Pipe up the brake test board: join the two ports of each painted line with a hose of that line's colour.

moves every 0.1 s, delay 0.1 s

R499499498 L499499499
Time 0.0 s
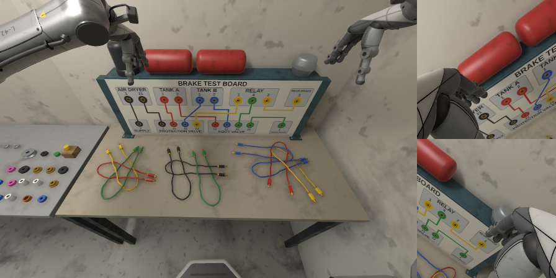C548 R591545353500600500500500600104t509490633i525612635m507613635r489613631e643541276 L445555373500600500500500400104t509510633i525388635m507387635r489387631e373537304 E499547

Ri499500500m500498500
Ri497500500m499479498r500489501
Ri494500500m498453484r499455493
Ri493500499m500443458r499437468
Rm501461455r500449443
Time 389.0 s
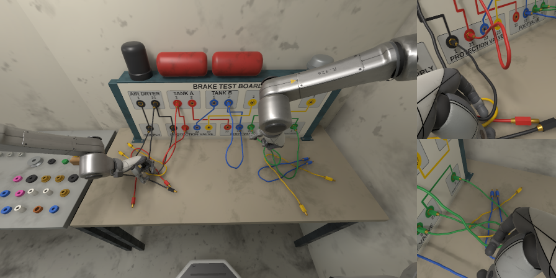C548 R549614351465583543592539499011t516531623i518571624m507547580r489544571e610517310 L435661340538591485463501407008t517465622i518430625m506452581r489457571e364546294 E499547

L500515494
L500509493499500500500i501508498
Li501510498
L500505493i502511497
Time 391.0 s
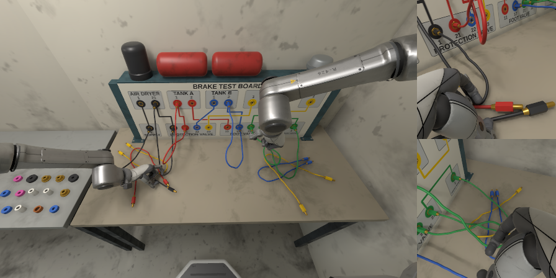C548 R549614351465583543592539500011t516531623i518571624m507547580r489544571e610517310 L440673338539591487461503408007t519451622i516402622m507453580r489457571e364562292 E499547

Lt500495498i501521501m500500499r500500499
Lt501490496i502527499m500500497r500500497
Lt500501501i501516501m500500501r500500501
L501513489t499499500i501521499m500500501r500500501
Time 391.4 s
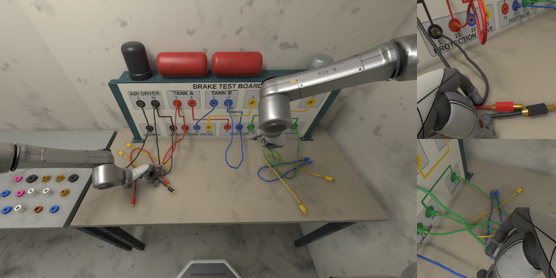C548 R549614351465583543592539500011t516531623i518571624m507547580r489544571e610517310 L440672338539591487461503408000t521444619i516404622m507453578r489457569e364562292 E499547

Lt499505503i500515501m500500502r500500502
Lt500497499i501521500m500500499r500500499
Lt500492496i502526498m500500497r500500497
Lt501488494i503530497m500500496
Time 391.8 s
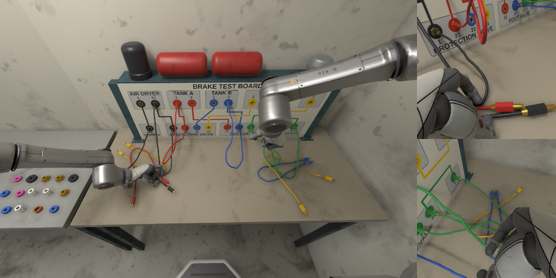C548 R549614351465583543592539500011t516531623i518571624m507547580r489544571e610517310 L440673338539591487461503408000t521444620i516404622m507453578r489457569e364562293 E499547

Lt501492496m500500497r500500497
Lt500496498m500500497r500500497
Lt499499500m500500497r500500497
Lt499500500m500500497r500499497
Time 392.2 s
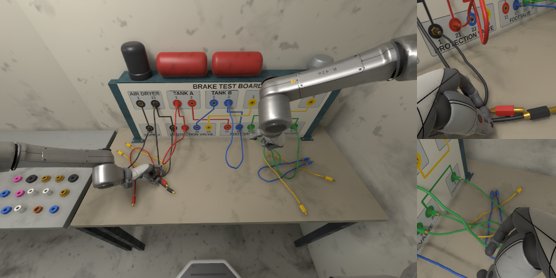C548 R549614351465583543592539500011t516531623i518571624m507547580r489544571e610517310 L440673338539591487461503408000t522436616i516410621m507453574r489457566e364562292 E499547

Lt499500500m500500497r500499497
Lt499500500m500500497r500499497
Lt499500500m500500497
Lt499500500m500499497r500499498
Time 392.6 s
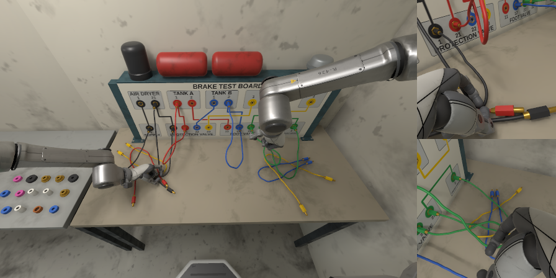C548 R549614351465583543592539500011t516531623i518571624m507547580r489544571e610517310 L440673338538591487461503408000t522436616i516410621m507453570r489455562e364562293 E499547

Lt499500500r500499499
Lt499500500m500499499r500498499
Lt499500500
Lt499500500
Lt499500500
Lt499500500
Lt499500500
Lt499500500
Lt499500500
Lt499500500
Lt499500500
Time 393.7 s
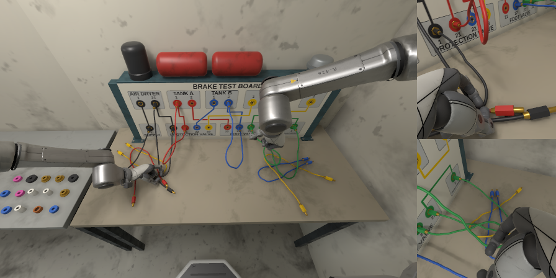C548 R549614351465583543592539500011t516531623i518571624m507547580r489544571e610517310 L440673338538591487461503408000t522437616i516410621m507452568r489453560e364562293 E499547

Lt499500500
Lt499500500
Lt499500500
Lt499500500
Lt499500500
Lt499500500
Lt499500500
Lt499500500
Lt499500500
Lt499500500
Lt499500500
L502512487t499500500
L502506487t499500500
L501501485t499499500
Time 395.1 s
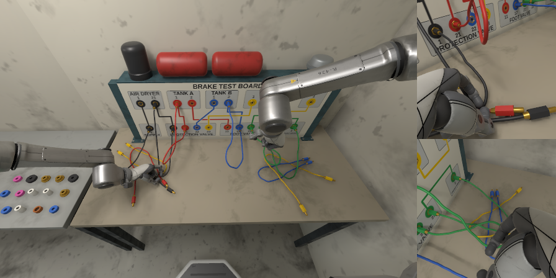C548 R549614351465583543592539500011t516531623i518571624m507547580r489544571e610517310 L440672338538591487461503408000t522437616i516411621m507452568r489453560e364561293 E499547

L499501477t499499500
L497504468t499500499
L497506462t499500499
L496510460t499500500
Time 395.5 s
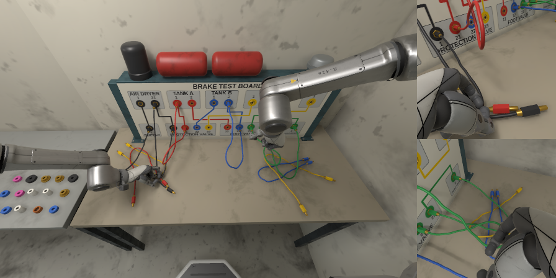C548 R549614351465583543592539500011t516531623i518571624m507547580r489544571e610517309 L439669333538591486462502408000t522436616i516409622m507452568r489453560e361559288 E499547

L498517468t498507502i503525498m500500502r500501502
L501510489t497512503i500507501m500501507r500503507
L502496499t495524506i500505502m500501508r500501507
L503482499499500499500t496519504i500505502m500500507r500502508
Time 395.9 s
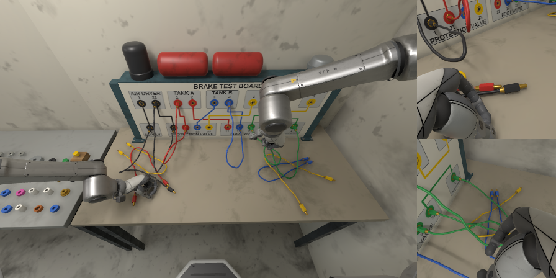C548 R549613351465583544592539500011t516531623i518571624m507547580r489544571e611517311 L438674324538591483461499408000t520447619i518431622m507453573r489455565e358563284 E499547

L510481495497500495500t498515501i500500501m500500502
L517490489495500489500t499509499i500497500m500500502
L522496487494500486500t499506500m500500502
L521497488494499487500m500500502
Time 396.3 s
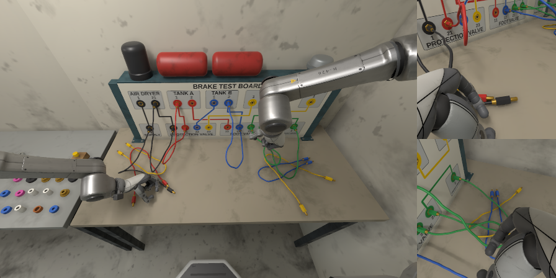C548 R549614351465583543592539500011t516531623i518571624m507547580r489544571e610517310 L444667321549584478461498408010t517468622i518430623m507453578r489457571e359559287 E499547

L514499492497499492500m500500502
L506499496499500496500
hold
L501499499500500500500
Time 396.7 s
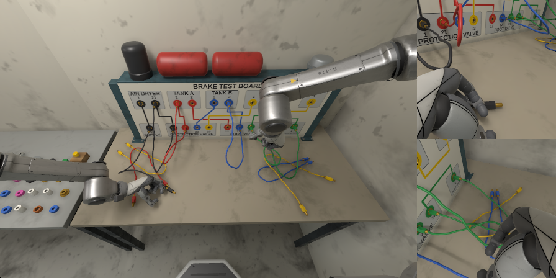C548 R549614351465583543592539500011t516531623i518571624m507547580r489544571e610517310 L448667319555580475461498408011t517469622i518430623m507453580r489457571e360561287 E499547

hold
hold
hold
hold
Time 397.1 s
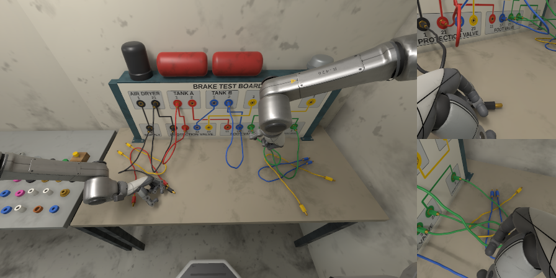C548 R549614351465583543592539500011t516531623i518571624m507547580r489544571e610517310 L448667319555580475462498408011t517469622i518430623m507453580r489457571e360561287 E499547

L501500499
L501501499
hold
hold
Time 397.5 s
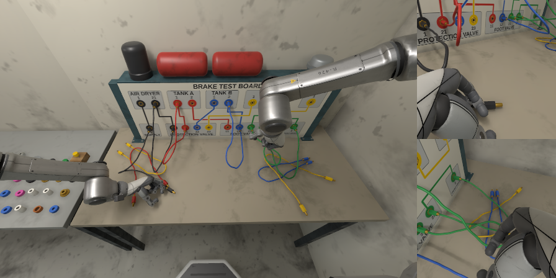C548 R549614351465583543592539500011t516531623i518571624m507547580r489544571e610517310 L448667319555580475462498408011t517469622i518430623m507453580r489457571e360561288 E499547

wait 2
L501490502500502500500
L502482509501504500500
L504483524502508501500
L506491535502511501500
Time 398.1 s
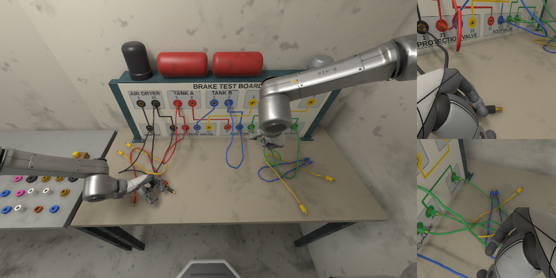C548 R549614351465583543592539500011t516531623i518571624m507547580r489544571e610517310 L448663321555580474458499409011t516469622i518430623m507453580r489457571e364554294 E499547

L505501531501511501500
L503510518501508501500
L501509506
Lm500500501
